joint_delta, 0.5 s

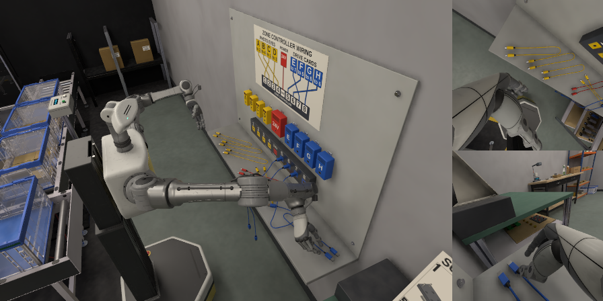R joints 89 52 -120 67 -106 89 13, 663 -517 824, 43 -55 -72, -79 -61 0, 11, tips 15 31 134, 17 70 135, 7 46 80, -11 43 71. L joints 10 86 -5 92 -61 89 -109, 463 408 990, -23 -89 -38, -37 -28 89, 104, tips 9 10 133, 25 -112 135, 6 -113 135, -11 -113 131. Torso joints 633. Base. Camera 161 -1030 1856, 24 76 -60, 93 -37 -10

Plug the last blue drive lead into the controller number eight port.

R493491502473496490485501t500500500i500500500m500500500r500500500 L502500499499500501500500i500500500m500500500 B500500500
